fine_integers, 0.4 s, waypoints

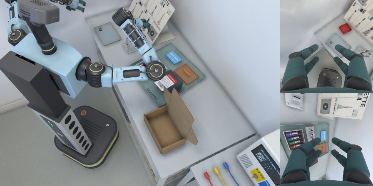R 464 -285 288, 57 -28 -77, 70 -34 63, 26, tips 19 -21 131, 19 21 131, -19 21 131, -19 -21 131. L 462 162 291, 59 12 -80, 20 -98 0, 41, tips 19 29 132, 19 -28 132, -19 -28 131, -19 28 131. Base. Camera -368 -699 1174, 45 24 -86, 47 -88 0
46408,-28510,28757,21339,13341,4711,2589,1857,-2123,13113,1857,2086,13088,-1857,2087,13088,-1857,-2086,13088,46180,16174,29119,-29091,-2963,-9698,4095,1856,2935,13167,1857,-2780,13191,-1857,-2799,13142,-1857,2841,13136,0,0,0

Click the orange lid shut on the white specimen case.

48739,-41791,19478,23959,14840,2726,2625,1857,-2145,13118,1857,2123,13097,-1857,2123,13097,-1857,-2123,13097,46148,16102,29148,-29087,-2962,-9701,10834,1856,6235,13167,1857,-6280,13191,-1857,-6299,13142,-1857,6241,13136,-19,-5,-1
